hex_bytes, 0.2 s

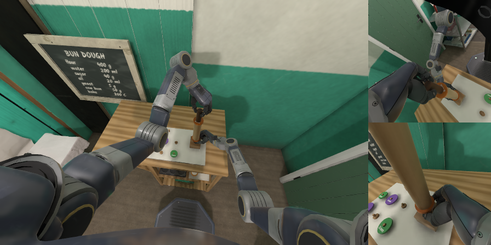R 81 767 414, -74 67 -3, -4 0 100, 11, tips 16 30 124, 16 65 125, 6 45 62, -10 43 56, -22 42 51. L 73 484 410, 0 100 0, -83 0 56, 20, tips 16 -28 124, 22 -63 126, 3 -64 125, -12 -58 122, -27 -60 109. Base. Head 8 54. Camera 841, 0 81 59, 100 0 0

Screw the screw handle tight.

800800800800800800FFF8008008008008008008008008008008008008008008007FB8027FF80080292DEF080186A8158027C68117FD7E48018008008007FF801800800800800800800
